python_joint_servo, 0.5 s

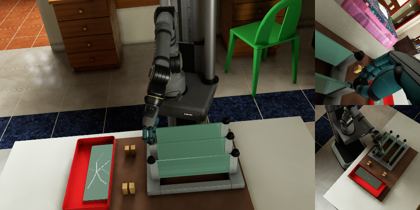R joints -21 12 -7 97 -24 34 32, 558 96 147, 8 -7 -99, 100 -5 8, 13, tips 12 24 104, 20 49 105, 5 52 105. Torso joints 402. Base. Camera 1309 467 937, -72 -32 -61, -34 94 -9
arm.servo_j([-0.370, 0.201, -0.125, 1.696, -0.416, 0.595, 0.561])
arm.gripper.move(0.013)
arm.move_thumb(0.012, 0.024, 0.104)
arm.move_index(0.020, 0.049, 0.105)
arm.move_middle(0.005, 0.052, 0.105)
torso.move(0.402)
base.move(0.000, 0.000, 0.000)

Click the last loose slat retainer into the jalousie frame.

arm.servo_j([-0.375, 0.207, -0.128, 1.709, -0.427, 0.579, 0.577])
arm.gripper.move(0.000)
arm.move_thumb(0.013, 0.035, 0.101)
arm.move_index(0.020, 0.045, 0.104)
arm.move_middle(0.005, 0.045, 0.102)
